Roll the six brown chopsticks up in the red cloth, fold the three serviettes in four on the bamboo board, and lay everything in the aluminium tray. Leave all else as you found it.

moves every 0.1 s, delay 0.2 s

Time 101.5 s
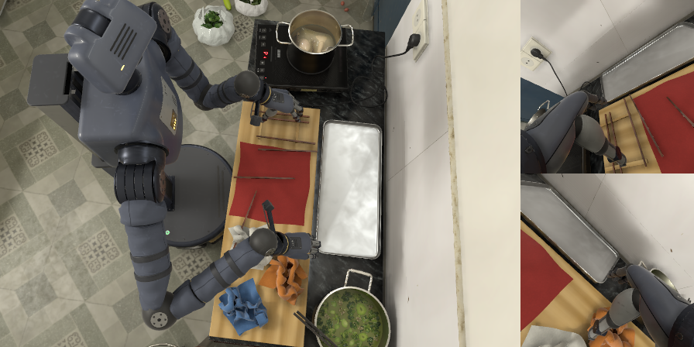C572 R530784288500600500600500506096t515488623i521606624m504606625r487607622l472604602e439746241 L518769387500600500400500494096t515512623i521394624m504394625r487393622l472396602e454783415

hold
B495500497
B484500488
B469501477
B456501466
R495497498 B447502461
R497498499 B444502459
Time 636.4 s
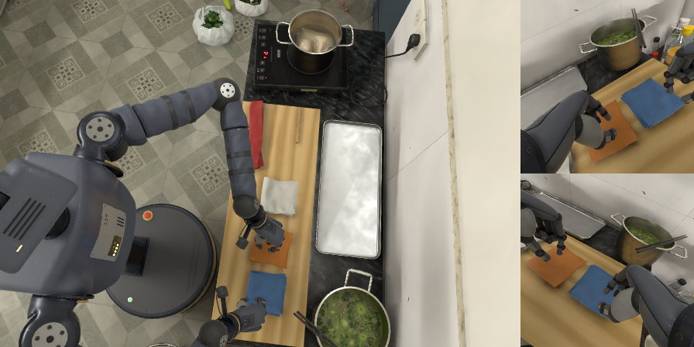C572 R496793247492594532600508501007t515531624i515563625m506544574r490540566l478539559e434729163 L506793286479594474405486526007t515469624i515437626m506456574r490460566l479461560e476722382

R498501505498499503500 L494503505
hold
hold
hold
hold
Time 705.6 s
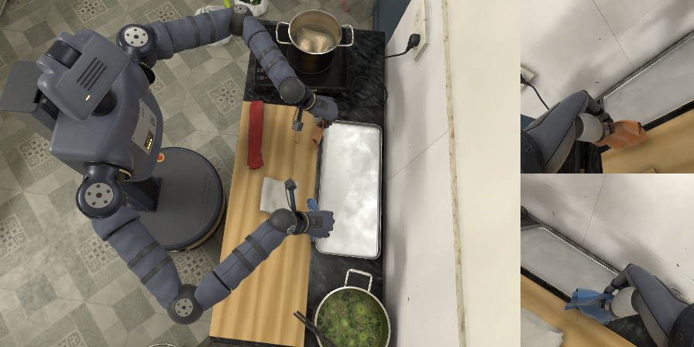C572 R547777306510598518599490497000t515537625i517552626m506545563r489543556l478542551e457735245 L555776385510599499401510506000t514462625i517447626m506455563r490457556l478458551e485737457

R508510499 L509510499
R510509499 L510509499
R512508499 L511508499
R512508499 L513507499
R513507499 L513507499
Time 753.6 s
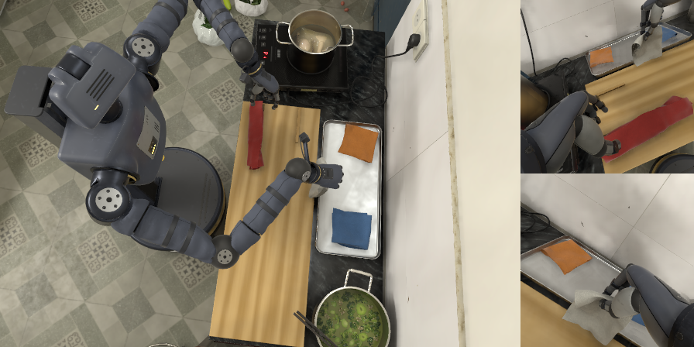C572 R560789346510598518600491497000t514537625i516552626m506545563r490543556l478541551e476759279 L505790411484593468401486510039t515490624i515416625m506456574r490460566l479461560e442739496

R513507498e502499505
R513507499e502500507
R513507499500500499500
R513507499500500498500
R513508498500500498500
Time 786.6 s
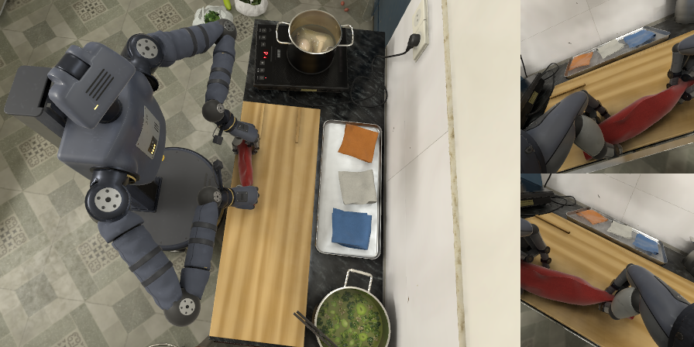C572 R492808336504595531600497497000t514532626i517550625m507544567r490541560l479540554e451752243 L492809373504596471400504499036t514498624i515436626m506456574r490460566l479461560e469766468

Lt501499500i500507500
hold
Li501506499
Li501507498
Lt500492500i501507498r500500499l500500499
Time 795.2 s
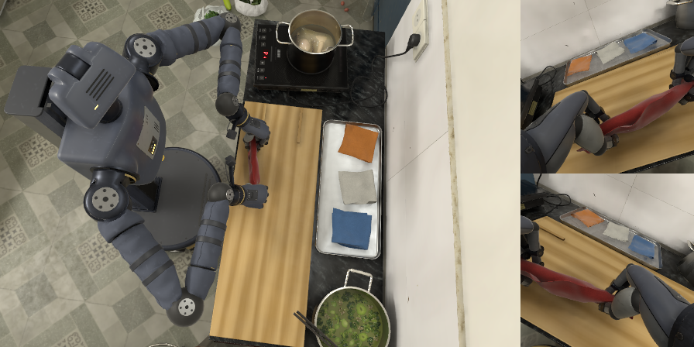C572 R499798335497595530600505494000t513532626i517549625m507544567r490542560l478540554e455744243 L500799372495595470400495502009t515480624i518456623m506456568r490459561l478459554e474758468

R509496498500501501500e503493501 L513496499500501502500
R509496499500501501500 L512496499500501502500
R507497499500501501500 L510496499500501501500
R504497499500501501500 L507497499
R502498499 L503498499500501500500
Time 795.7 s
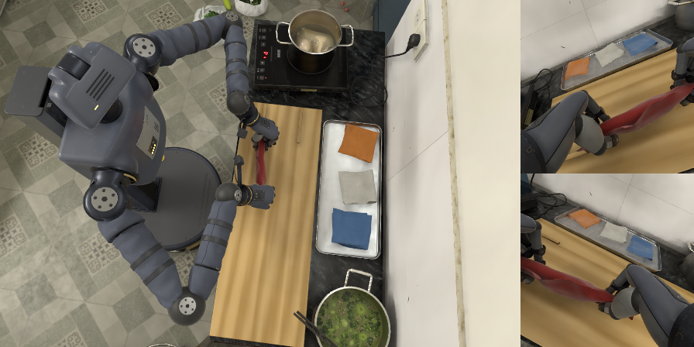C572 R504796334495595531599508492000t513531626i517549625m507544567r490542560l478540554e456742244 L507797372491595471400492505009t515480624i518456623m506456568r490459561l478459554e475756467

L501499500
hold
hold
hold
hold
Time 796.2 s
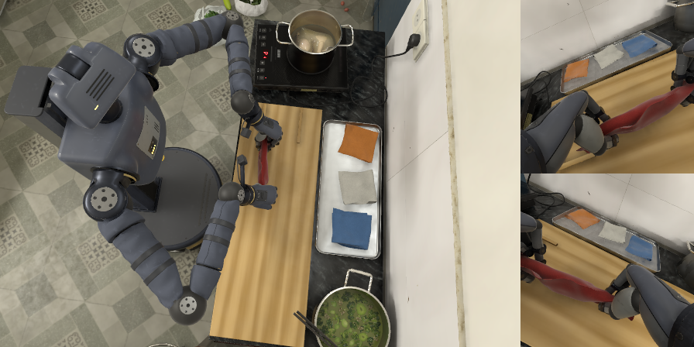C572 R505795334494595531599509491000t513531626i517549625m507544567r490542560l478540554e457741244 L509796371490595471401491507009t515480624i518456623m506456568r490459561l478459554e476755467

L499501500
hold
hold
hold
hold
hold
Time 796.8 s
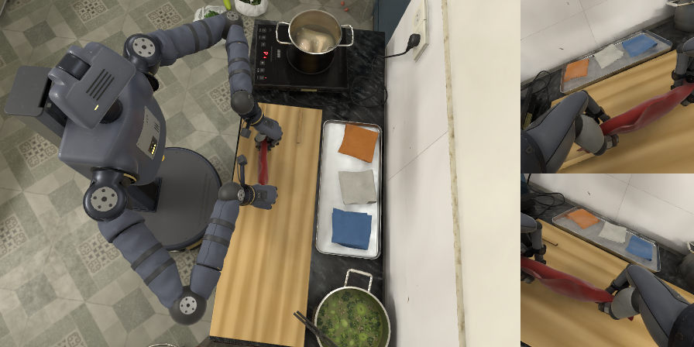C572 R505796334494595531599509491000t513531626i517549625m507544567r490542560l478540554e457741244 L509797371490595471401491507009t515480624i518456623m506456568r490459561l478459554e476755467

hold
hold
hold
hold
hold
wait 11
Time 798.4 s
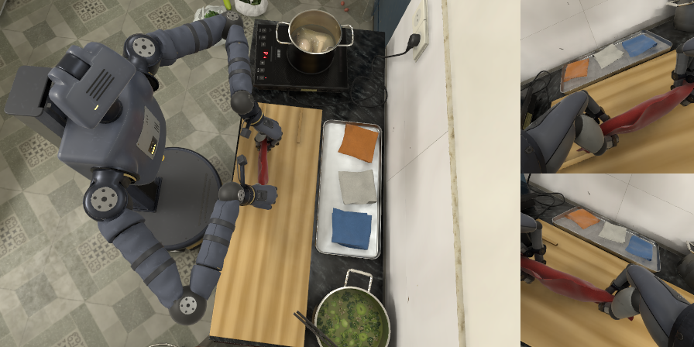C572 R505796334494595531599509491000t513531626i517549625m507544567r490542560l478540554e457741244 L509797371490595471401491507009t515480624i518456623m506456568r490459561l478459554e476755467

hold
hold
hold
hold
hold
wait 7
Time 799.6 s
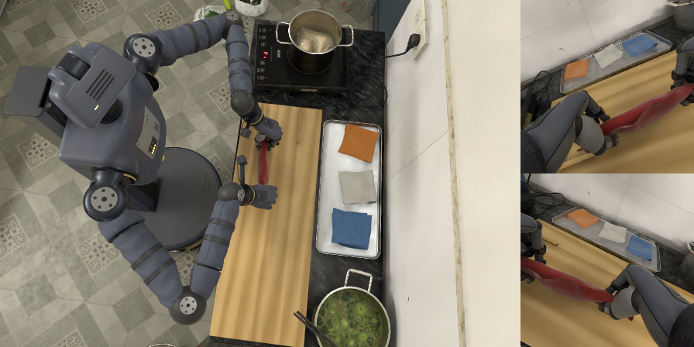C572 R505796334494595531599509491000t513531626i517549625m507544567r490542560l478540554e457741244 L509797371490595471401491507009t515480624i518456623m506456568r490459561l478459554e476755467

hold
hold
hold
hold
hold
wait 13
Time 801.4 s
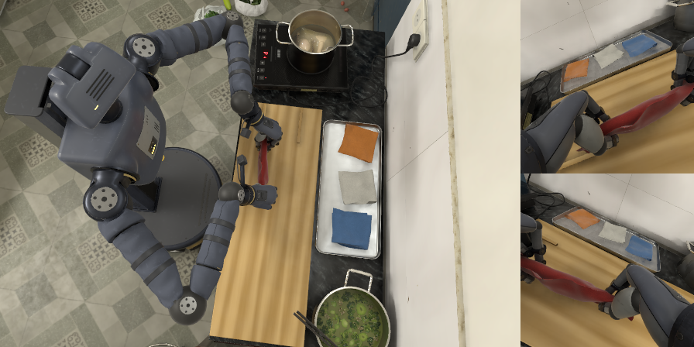C572 R505796334494595531599509491000t513531626i517549625m507544567r490542560l478540554e457741244 L509797371490595471401491507009t515480624i518456623m506456568r490459561l478459554e476755467

hold
hold
hold
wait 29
R504500500 L504500500500500501500
R508499500500500501500 L509499500
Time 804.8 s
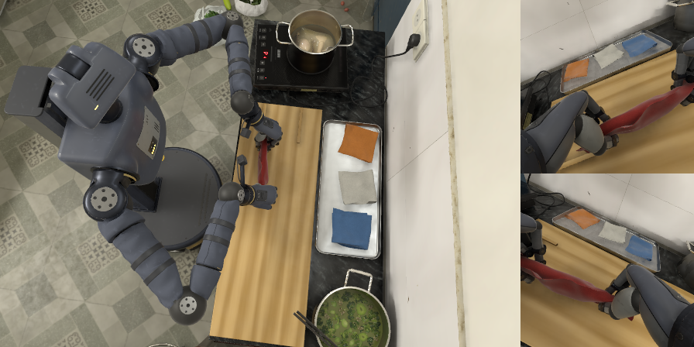C572 R505796334494595531599509491000t513531626i517549625m507544567r490542560l478540554e457741244 L509797371490595471401491507009t515480624i518456623m506456568r490459561l478459554e476755467

R513499500501500502500 L515499500500500501500
R517499500501500502500 L518499500500500502500
R519499500500500502500 L519499500
R519499500 L520499500500501502500e505494496
R519499500500501502500 L520499500
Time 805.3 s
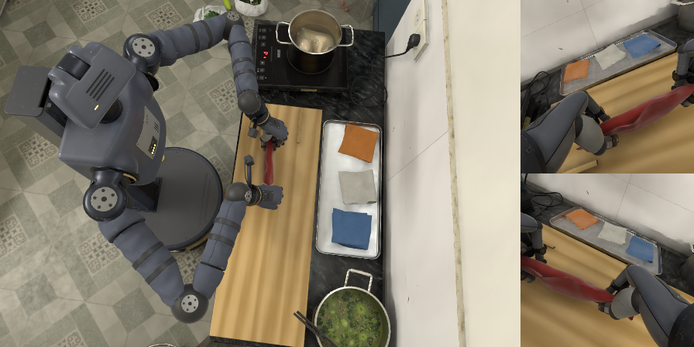C572 R510795334492595531599511491000t514531626i517549625m507544567r490542560l478540554e458741246 L514797371488595471401489506009t515480624i518456623m506456568r490459561l478459554e477755466

R519498500 L519498500500500501500
R519498499500500502500 L519498500500500502500
R518498500501500502500e508495508 L520499500
R518499500 L520499500500500502500
R518499500500501501500 L520499500500500502500
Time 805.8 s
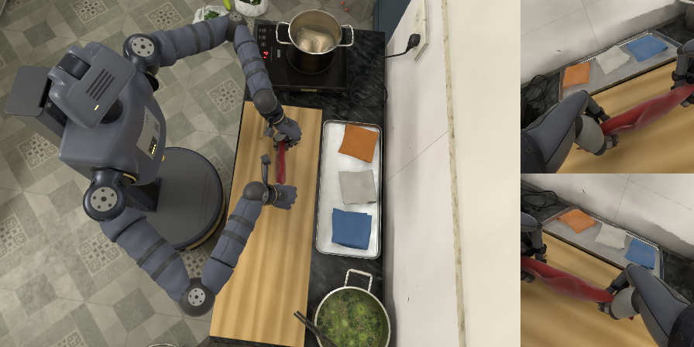C572 R521795333489594531599515491000t514531626i517549625m507544567r490542560l478540554e462740249 L525796371484594471401485507009t515480624i518456623m506456568r490459561l478459554e480753463

R519500500500501502500 L520499499
R519500500500500502500 L519500500500500501500
R519501500500500502500 L519501500500501502500
R519501500 L520501501
R519501500501500501500 L520501501501500501500
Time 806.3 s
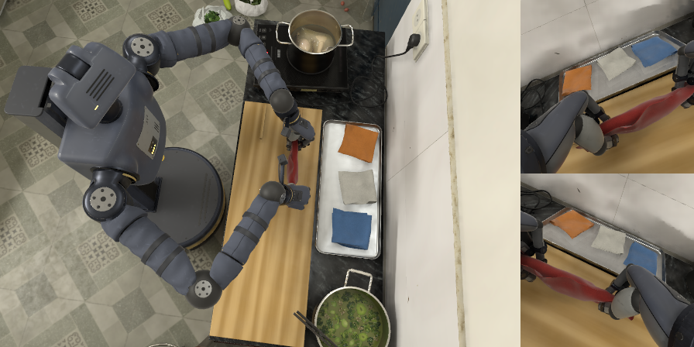C572 R531795333486594532598518490000t514531626i517549625m507544567r490542560l478540554e467739254 L536796371481594471402482508009t515480624i518456623m506456568r490459561l478459554e483752459

R518501501501500502500 L519501500501500502500
R518501500 L519502500500500502500e507495489
R519502500500500501500 L520502500500500501500
R519502500500500501500 L520501501500500501500
R518501501500500502500e509498514 L519501500500500502500
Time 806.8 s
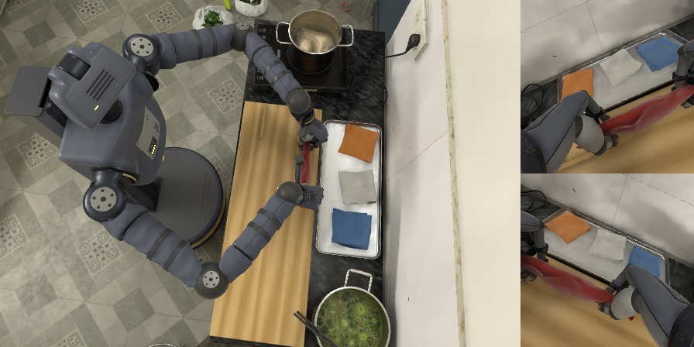C572 R540795334483593532597521490000t514531626i517549625m507544567r490542560l478540554e471740260 L545797371477593472403479509009t515480624i518456623m506456568r490459561l478459554e486751453

R519501501500500502500e509497515 L519502501
R519501500500500501500 L519502501500501501500
R519503500500500501500 L519502500500501502500
R519504500500500502500 L519503500500500502500
R518505500500500502500 L519505500501500502500
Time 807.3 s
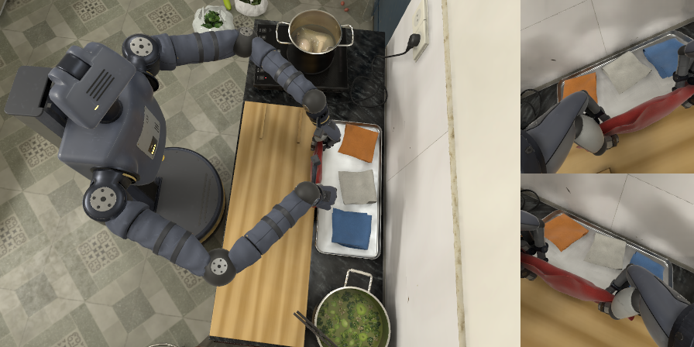C572 R551796334479592532596525490000t514531626i517549625m507544567r490542560l478540554e476740268 L557798372474593473404475509009t515480624i518456623m506456568r490459561l478459554e489750446

R518506500500500502500 L518507500501500502500
R517508499501500502500 L517508499500500502500
R515509499501500502500 L515509499500500502500
R511511500 L511512500
R507513500499500501500 L507513500
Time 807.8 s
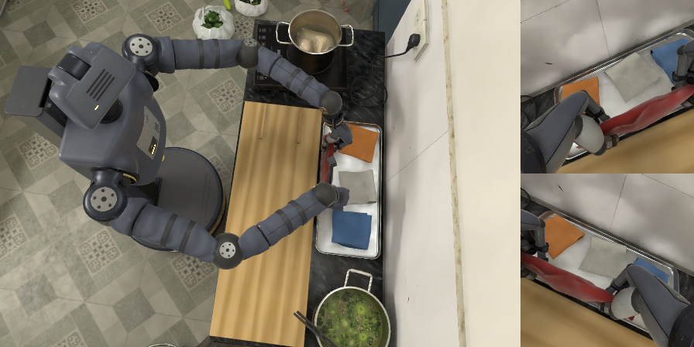C572 R561800334475591533595529491000t514531626i517549625m507544567r490542560l478540554e480743279 L567801371469591473405471510009t515480624i518456623m506456568r490459561l478459554e492750434

R503513500 L504513500500499500500
R501510500 L502510500
R500505500 L500505500
hold
hold
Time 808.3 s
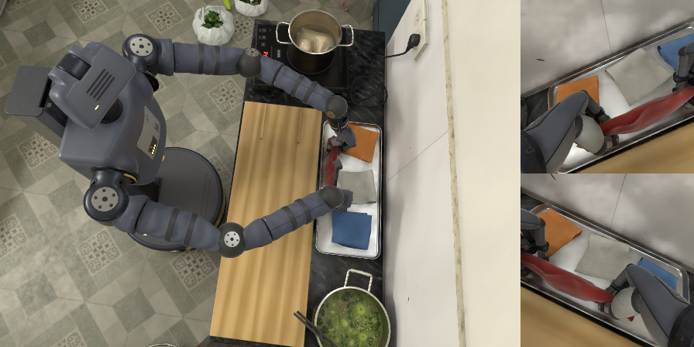C572 R565806334473591533595531491000t514531626i517549625m507544567r490542560l478540554e482746285 L570807371468591473405469509009t515480624i518456623m506456568r490459561l478459554e493752427

hold
hold
hold
hold
hold
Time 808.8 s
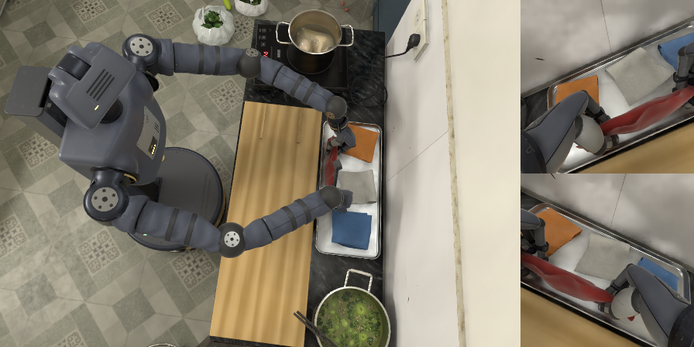C572 R565806334474591532595531491000t514531626i517549625m507544567r490542560l478540554e482746285 L570808371468591473405470509009t515480624i518456623m506456568r490459561l478459554e493752428

hold
hold
hold
hold
hold
hold
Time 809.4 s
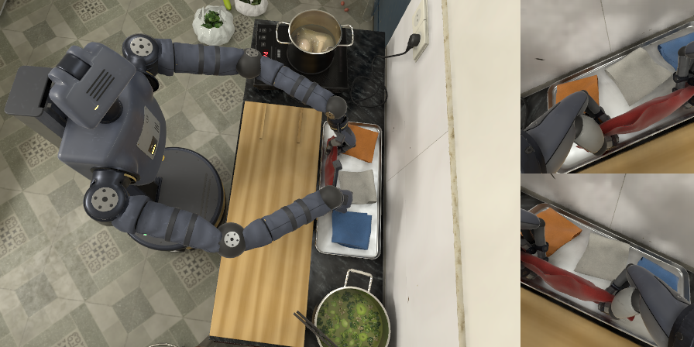C572 R565806334474591532595531490000t514531626i517549625m507544567r490542560l478540554e482746285 L570808371468591473405470509009t515480624i518456623m506456568r490459561l478459554e493752428

hold
hold
hold
hold
hold
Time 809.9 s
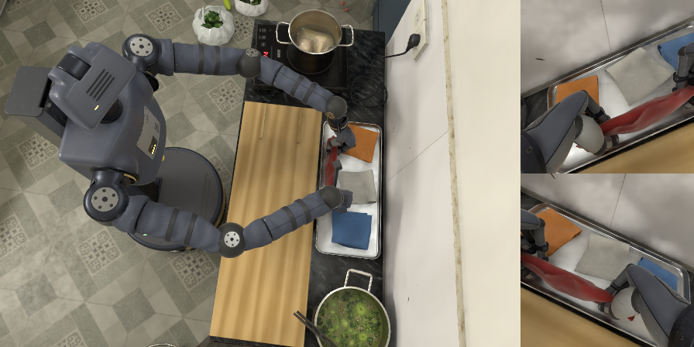C572 R565806334474591532595531490000t514531626i517549625m507544567r490542560l478540554e482746285 L570808371468591473405470509009t515480624i518456623m506456568r490459561l478459554e493752428

hold
hold
hold
hold
hold
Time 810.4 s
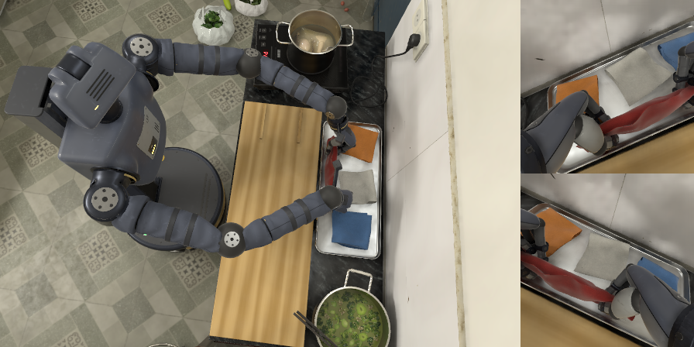C572 R565806334474591532595531490000t514531626i517549625m507544567r490542560l478540554e482746285 L570808371468591473405470509009t515480624i518456623m506456568r490459561l478459554e493752428

hold
hold
hold
hold
hold
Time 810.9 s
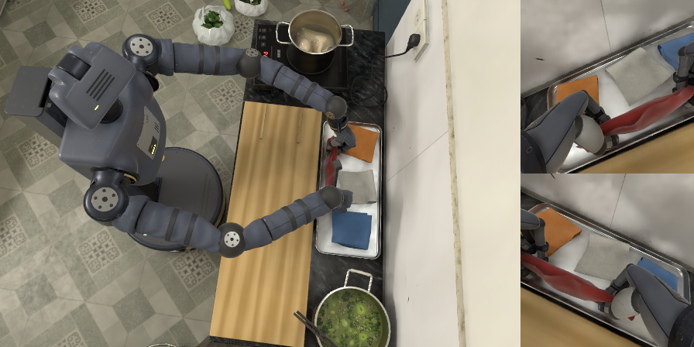C572 R565806334474591532595531491000t514532626i517549625m507544567r490542560l478540554e482746285 L570808371468591473405470509009t515480624i518456623m506456568r490459561l478459554e493752428

hold
hold
hold
hold
hold
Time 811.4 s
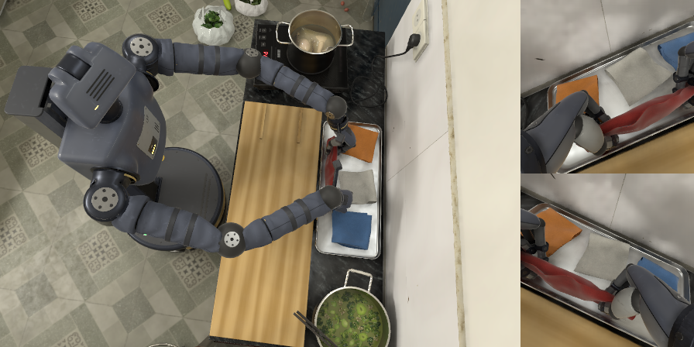C572 R565806334474591532595531491000t514532626i517549625m507544567r490542560l478540554e482746285 L570808371468591473405470509009t515480624i518456623m506456568r490459561l478459554e493752428

hold
hold
hold
hold
hold
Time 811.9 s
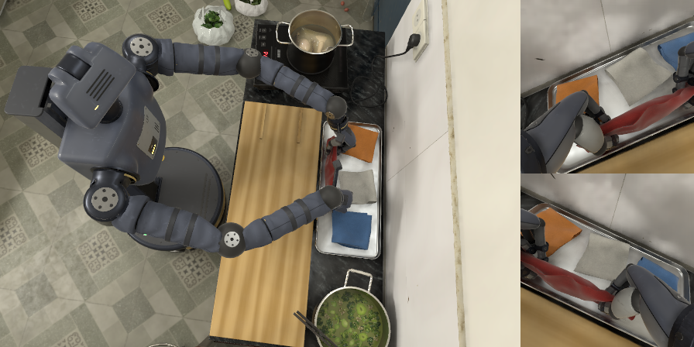C572 R565806334474591532595531491000t514532626i517549625m507544567r490542560l478540554e482746285 L570808371468591473405470509009t515480624i518456623m506456568r490459561l478459554e493752428

hold
hold
hold
hold
hold
hold
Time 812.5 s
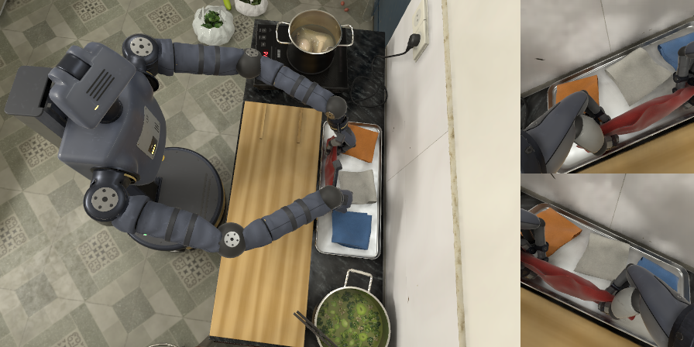C572 R565806334474591532595531491000t514532626i517549625m507544567r490542560l478540554e482746285 L570808371468591473405470509009t515480624i518456623m506456568r490459561l478459554e493752428

hold
hold
hold
hold
hold
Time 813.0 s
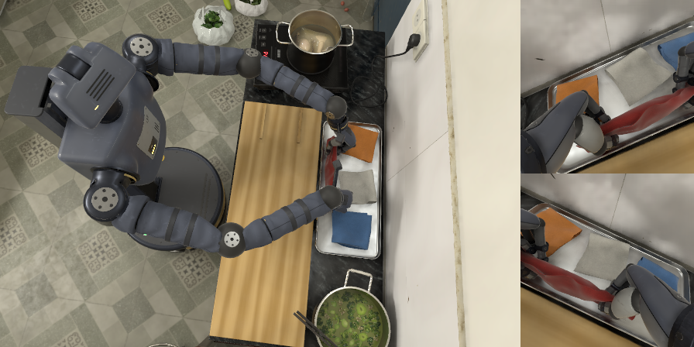C572 R565806334474591532595531491000t514532626i517549625m507544567r490542560l478540554e482746285 L570808371468591473405470509009t515480624i518456623m506456568r490459561l478459554e493752428

hold
hold
hold
R500501500 L500501500
R500503500 L500503500
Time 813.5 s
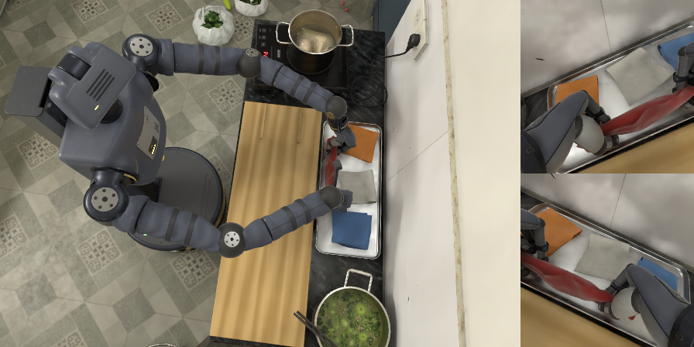C572 R565806334474591532595531491000t514532626i517549625m507544567r490542560l478540554e482746285 L570808371468591473405470509009t515480624i518456623m506456568r490459561l478459554e493752428

R500505500 L500504500
R500506500 L500505500
R500505500 L500504500
R500503500 L499503500
hold
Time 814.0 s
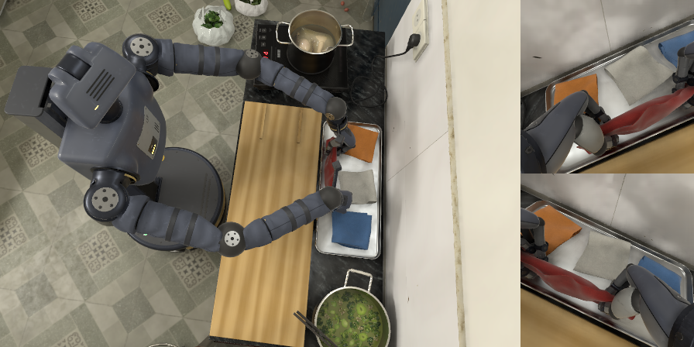C572 R565809334474591532595531491000t514532626i517549625m507544567r490542560l478540554e482747286 L570810371468591473405469509009t515480624i518456623m506456568r490459561l478459554e493753427

hold
R499500500 L500500500
hold
R500500500 L500500500
hold
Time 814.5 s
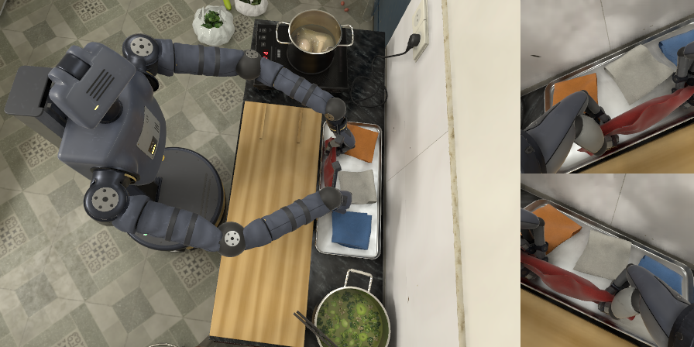C572 R565809334474591533595531491000t514532626i517549625m507544567r490542560l478540554e482748286 L570810371468591473405470509009t515480624i518456623m506456568r490459561l478459554e493753427

hold
hold
Ri501494498m500499501 Ll501500501
R500499500500500499500t501505498i500502500m500499502r500499502l501500502 L499498500500500499500i499493502m500500502r500501501
R500498500500500498500t501496499i498517503m500499505r500498503l501499503 L498497500500500498500i497480503m500500505r500500502l500500502
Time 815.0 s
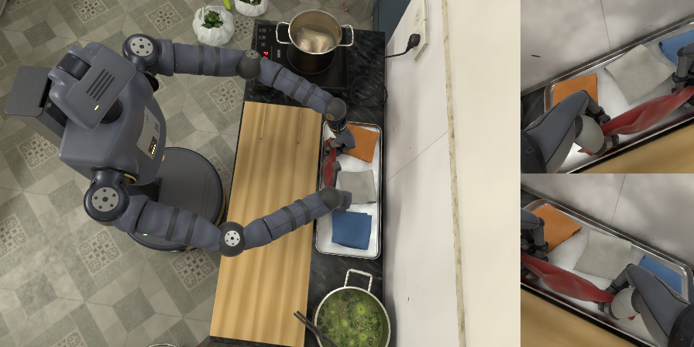C572 R565809334474591532595531491000t514532626i517549625m507544567r490542560l478540554e482748286 L570810371468591473405470509009t515480624i518456623m506456568r490459561l478459554e493753427

R500498500500500497500t501490499i498522501m499500506r500499505l501498503 L497497500500500498500i497476502m500500506r500500502l500500503
R500498500500500497500t501490499i499518499m499500506l500499503 L498497500500500497500i498478500r500500502l500500502
R500498500500500497500i499517497m500500503r500500502 L498497500500500497500i499485499r500500502l500500502
R500499500500500497500r500500501 L498497500500501497500i499491500r500500502
R500498500500500497500t500499500i499504500 L498497500499500497500i500497500r500500502l500501501
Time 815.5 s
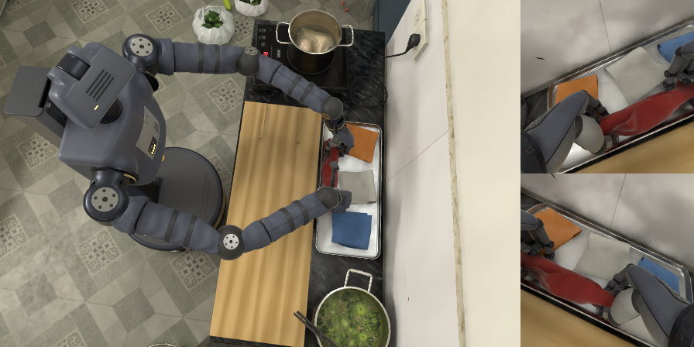C572 R565808334478592532596527490018t515523625i516568626m506543575r490540565l479539559e481748284 L569809371472592473404474509020t515479624i516432625m506456574r490459563l478460557e492753430

R500498500500500498500i500499501m500500499 L498498500499500498500
R500498500500500498500i500497501e500495497 L498498500500500499500i500501500r500501501
Re499496497 L500499500l501501501
hold
Li500501500
